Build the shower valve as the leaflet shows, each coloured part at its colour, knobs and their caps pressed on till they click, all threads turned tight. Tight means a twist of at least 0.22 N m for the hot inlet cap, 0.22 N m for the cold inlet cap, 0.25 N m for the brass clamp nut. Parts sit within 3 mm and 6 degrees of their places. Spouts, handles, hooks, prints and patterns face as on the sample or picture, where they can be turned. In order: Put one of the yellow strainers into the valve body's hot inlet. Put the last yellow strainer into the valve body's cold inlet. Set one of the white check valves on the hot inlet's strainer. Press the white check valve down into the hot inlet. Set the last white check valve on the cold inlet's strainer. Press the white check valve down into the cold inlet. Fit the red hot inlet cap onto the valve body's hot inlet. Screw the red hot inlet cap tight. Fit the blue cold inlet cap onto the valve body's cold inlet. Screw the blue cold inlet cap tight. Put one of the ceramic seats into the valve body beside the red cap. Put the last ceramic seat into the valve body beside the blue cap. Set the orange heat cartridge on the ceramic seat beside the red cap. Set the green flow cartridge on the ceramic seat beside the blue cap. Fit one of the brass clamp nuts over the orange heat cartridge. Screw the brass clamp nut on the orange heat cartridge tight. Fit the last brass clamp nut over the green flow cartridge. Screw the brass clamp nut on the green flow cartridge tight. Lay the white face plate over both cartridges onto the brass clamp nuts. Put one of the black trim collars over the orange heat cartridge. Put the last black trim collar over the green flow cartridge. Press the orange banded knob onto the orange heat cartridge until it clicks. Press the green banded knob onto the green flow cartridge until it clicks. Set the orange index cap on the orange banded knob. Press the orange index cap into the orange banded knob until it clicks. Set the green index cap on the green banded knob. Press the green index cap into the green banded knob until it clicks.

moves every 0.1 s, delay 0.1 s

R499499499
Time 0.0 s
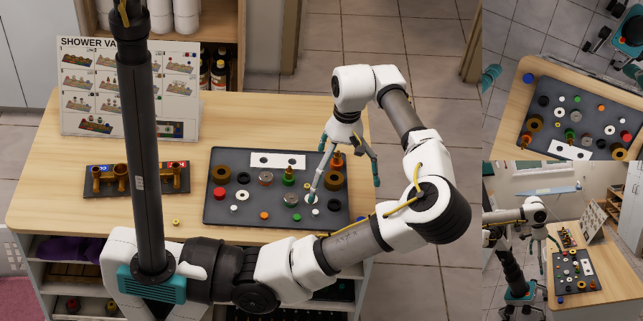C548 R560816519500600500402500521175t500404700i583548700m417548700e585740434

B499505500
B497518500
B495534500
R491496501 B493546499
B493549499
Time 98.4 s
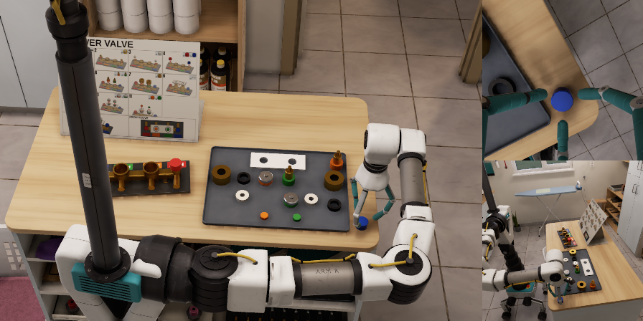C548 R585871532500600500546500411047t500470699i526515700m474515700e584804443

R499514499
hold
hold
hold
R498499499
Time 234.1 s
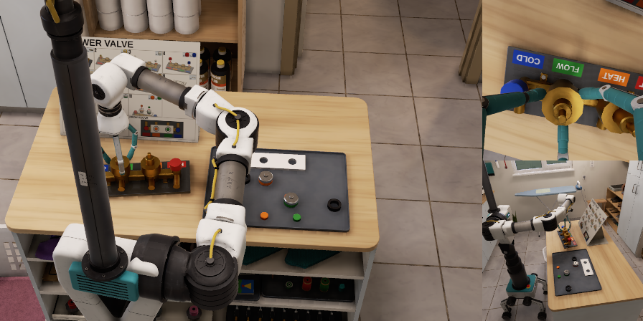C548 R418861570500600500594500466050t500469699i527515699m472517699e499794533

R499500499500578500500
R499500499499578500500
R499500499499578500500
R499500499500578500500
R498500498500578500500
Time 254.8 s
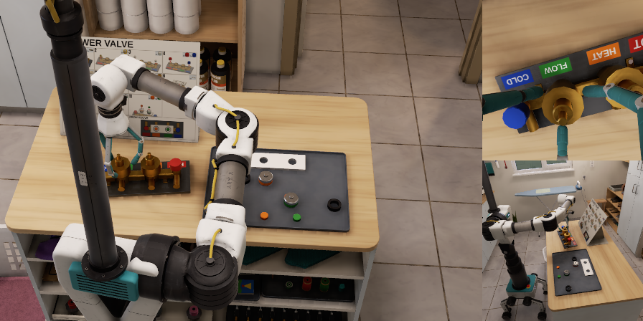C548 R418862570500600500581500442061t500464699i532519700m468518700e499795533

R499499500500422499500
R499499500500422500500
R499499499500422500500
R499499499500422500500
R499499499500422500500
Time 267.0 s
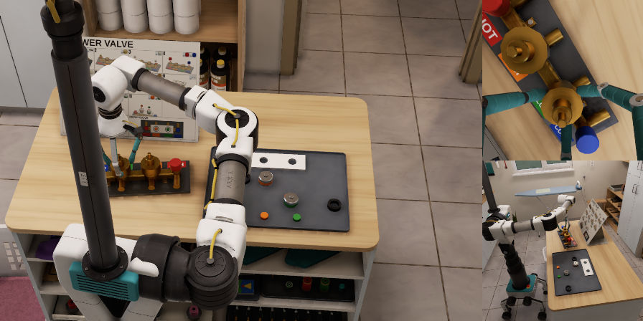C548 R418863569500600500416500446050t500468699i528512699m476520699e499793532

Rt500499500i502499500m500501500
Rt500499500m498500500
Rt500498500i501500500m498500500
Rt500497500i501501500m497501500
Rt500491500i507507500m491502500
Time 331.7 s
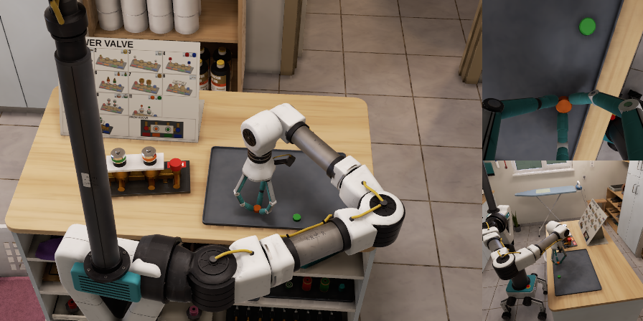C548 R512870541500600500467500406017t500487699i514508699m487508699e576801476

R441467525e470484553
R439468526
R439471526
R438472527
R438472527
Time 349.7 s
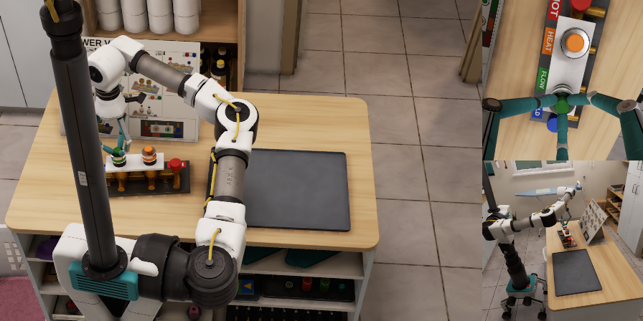C548 R419847570499600500475500403017t500486699i512507699m485508699e499786532

hold
Rt500508497i491494496m510494497
Rt500503499i497498499m503498499
Rt500499500i501500500m499500500
Rt500499500i501501500m499500500
Rt500498500i502501500m499501500
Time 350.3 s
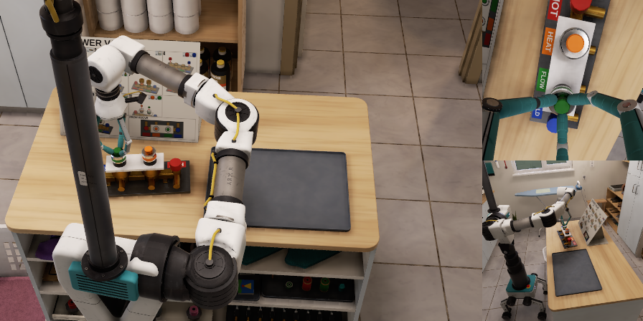C548 R419847570499600500475500403019t500485699i512507699m484509700e499786532

Rt500498500i502501500m498501500
Rt500497500i502501500m498501500
Ri503502500
R499498499t500498500i503502500
R499493499
R499488499t500499501
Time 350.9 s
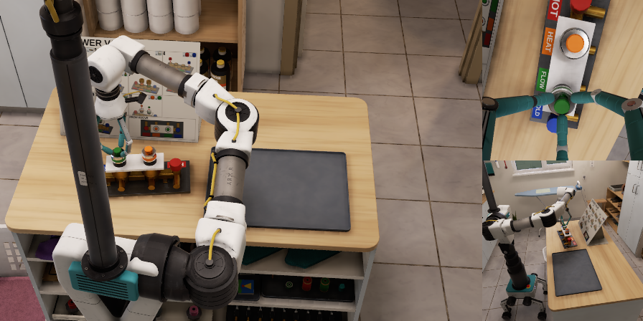C548 R419847570499600500475500403027t500480699i517510699m482510700e499786532

R499489499
R498493499
hold
hold
Rm500501500
hold
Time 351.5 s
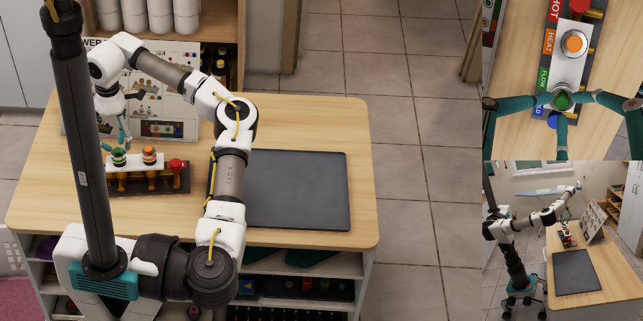C548 R419844570499600500475500403029t500479700i518510699m482510700e499785531

Rt500506500i496497500m506497500
Rt500511500i491495500m510494500
Rt500507498i492496498m508495497
Rt500523490i472484487m528484486
Rt500502500i498499500m502499500
Rt500507498i491495497m510495497
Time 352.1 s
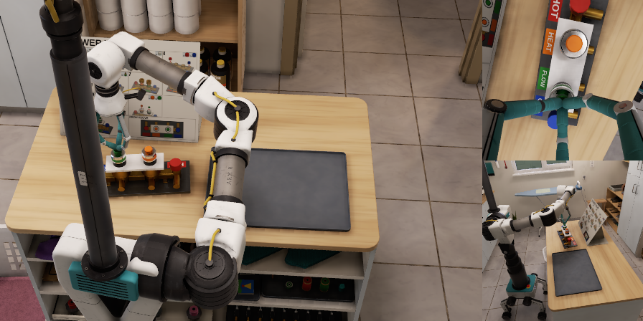C548 R419844570499600500475500403000t500494696i504502696m496502695e499785531

Rt500502500i497498499m503498499
Rt500496502i503502502m497502502
R499502499t500499501i499500501m501500501
R498506500t500498501i502502502m497502502
R498510500t500513495i485491493m515491493
R498512500t500499501i502501501m498501501
R498514499
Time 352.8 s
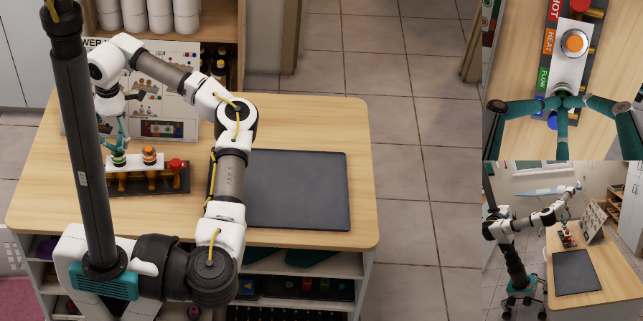C548 R419845570499600500475500403000t500492698i505503698m495502698e499785532

R498516499t500498501i501501501m499501501
R498517499t500504499i495498499m505498499
hold
R498511499t500505499
R498504500
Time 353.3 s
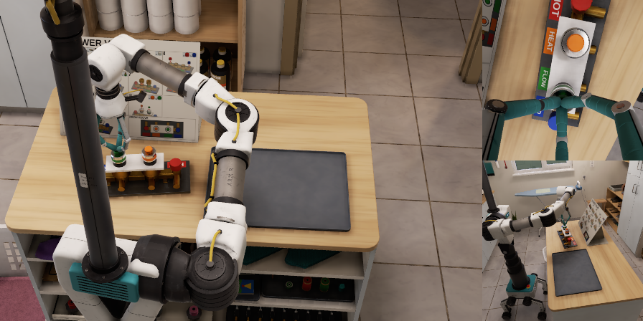C548 R419846570499600501475501403000t500491698i505501697m495501697e499786532

R498500499
R498499499
hold
hold
R499489498
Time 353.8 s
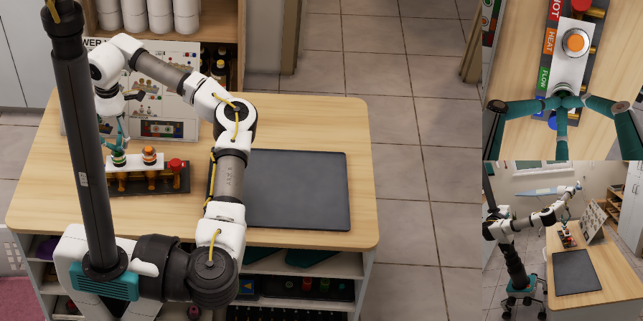C548 R419845570500600500475500403000t500492698i505502698m496502698e498786532

R499476498t500498499i500501499m499501499
R499458499t500488501i510507501m490507501
R499446499t500482501i517510501m483511501
R499447499i516509502m484509502
R499455499m491505501e492470493
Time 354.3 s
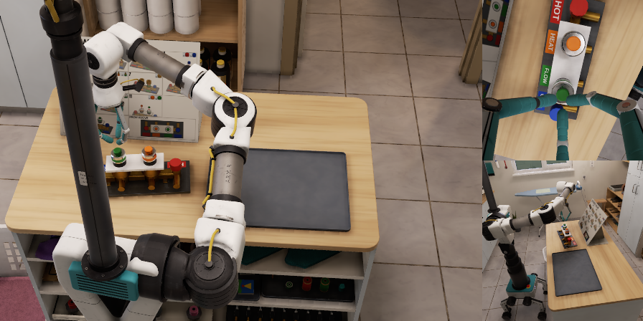C548 R418835570499600500475500403022t500481699i514508699m486508699e497780531

R498472498t500498500i503502500
R499486499500500499500
hold
hold
hold
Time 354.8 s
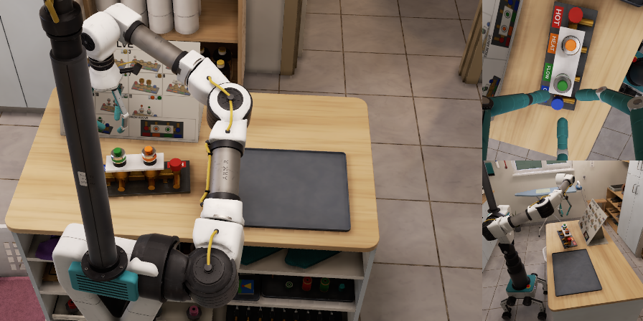C548 R419823570500600500475500403040t500474699i523513699m477513700e495772529

hold
hold
hold
hold
hold
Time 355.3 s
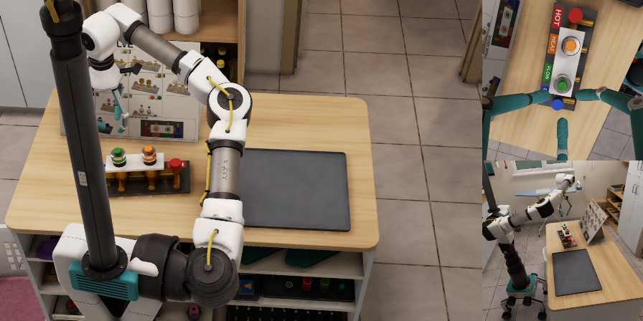C548 R419823570500600500475500403040t500474699i523513699m477513700e495772529

hold
hold
hold
hold
hold
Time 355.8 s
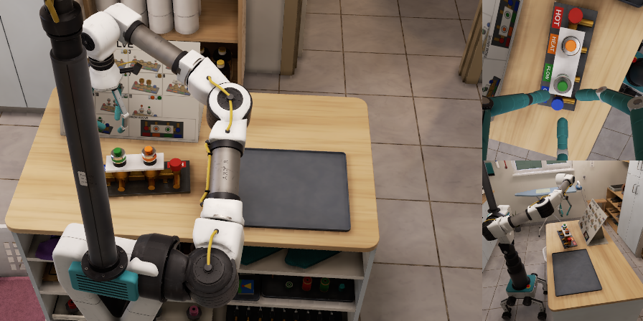C548 R419823570500600500475500403040t500474699i523513699m477513700e495772529

done
